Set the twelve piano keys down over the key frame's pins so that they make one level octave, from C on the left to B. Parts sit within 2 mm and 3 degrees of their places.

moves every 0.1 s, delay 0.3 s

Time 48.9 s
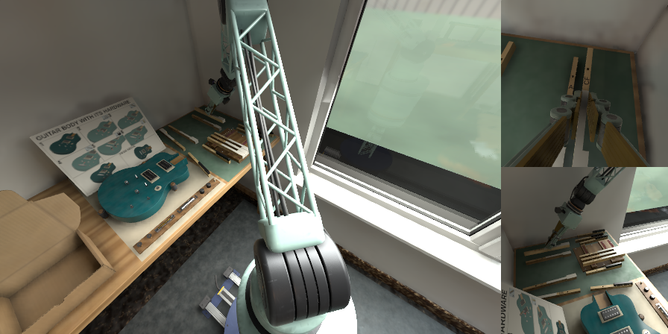C546 R438660526452579539561499579011e495513408

R532502453
R532501453
R531501452
R531502452
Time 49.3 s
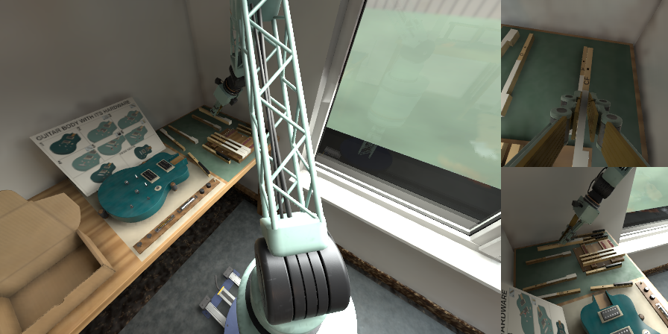C546 R450655508452578540562498579011e502498399

R531502453
R531502454
R527503459
R523504466
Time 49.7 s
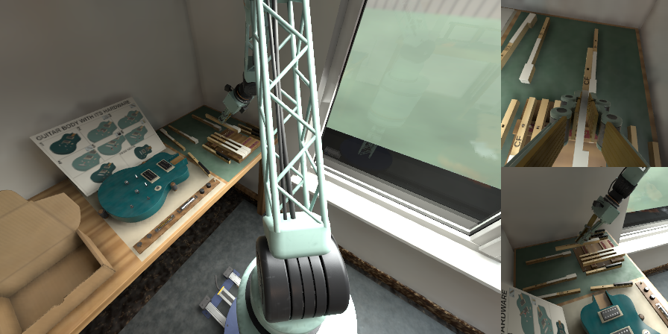C546 R464654488452578540562498579011e510489391

R517508473
R513511480
R508512489
R503510495
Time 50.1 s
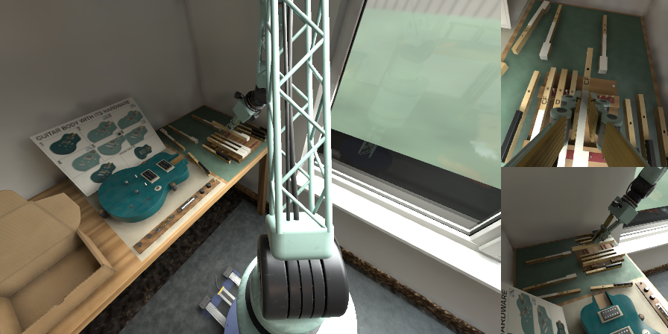C546 R475655472452578539562498579011e518483385

hold
R500502500
hold
hold
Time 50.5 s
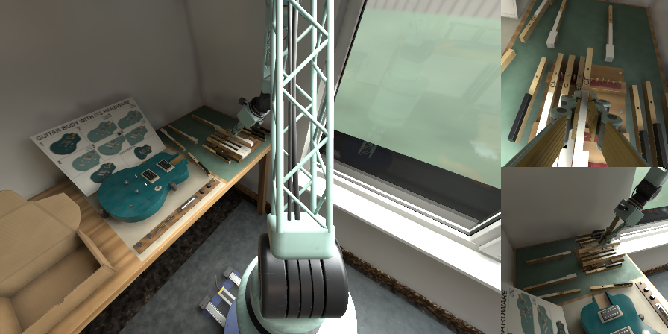C546 R480659464451579538561500579011e521484386

hold
hold
R500501500500499499500
R500502500
R500502500
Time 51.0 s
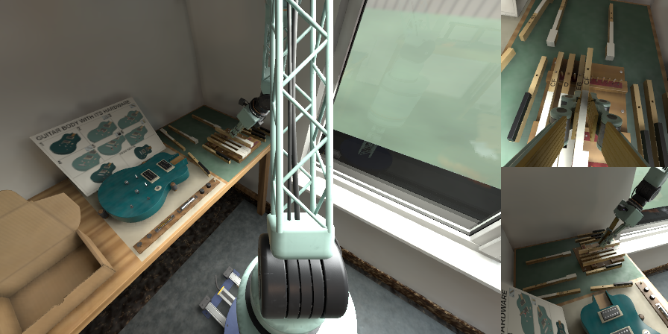C546 R480660464452579537561500579011e520484386

R500502500
R500503500
R500504500
R500504500
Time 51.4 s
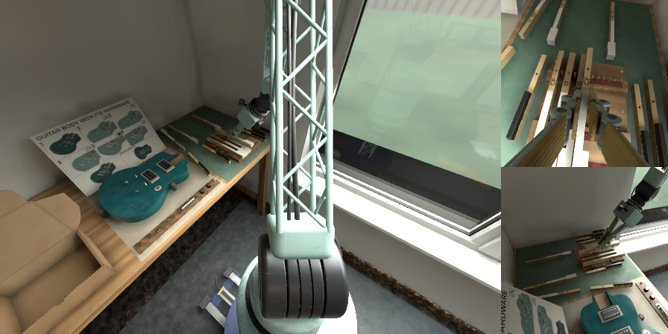C546 R480660464452580537560499580011e520484387

R500504500
R500505500
R500505500
R500505500
